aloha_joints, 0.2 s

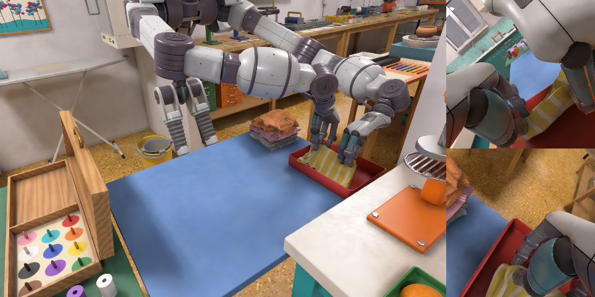R joints 102 13 -96 70 94 -61 -39, 777 106 77, 7 -29 -95, -2 96 -29, 0, tips 22 50 151, 32 69 153, 5 70 153. L joints 85 24 -58 45 113 -71 -86, 896 111 77, 8 -31 -95, -3 95 -32, 0, tips 23 -52 151, 33 -70 154, 6 -70 153. Torso joints 488. Base. Camera 1302 -621 585, -73 46 -51, 55 83 -5
[1.476, 0.414, -1.011, 0.782, 1.980, -1.232, -1.507, 0.00, 0.023, -0.052, 0.151, 0.033, -0.070, 0.154, 0.006, -0.070, 0.153, 1.782, 0.231, -1.669, 1.217, 1.632, -1.069, -0.676, 0.00, 0.022, 0.050, 0.151, 0.032, 0.069, 0.153, 0.005, 0.070, 0.153, 0.488, 0.000, 0.000, 0.000]

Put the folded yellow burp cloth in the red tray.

[1.469, 0.412, -1.005, 0.762, 1.980, -1.238, -1.530, 0.00, 0.026, -0.080, 0.137, 0.029, -0.050, 0.144, 0.006, -0.061, 0.149, 1.773, 0.211, -1.676, 1.199, 1.617, -1.063, -0.671, 0.00, 0.026, 0.080, 0.137, 0.029, 0.050, 0.145, 0.006, 0.060, 0.149, 0.488, 0.000, 0.000, 0.000]
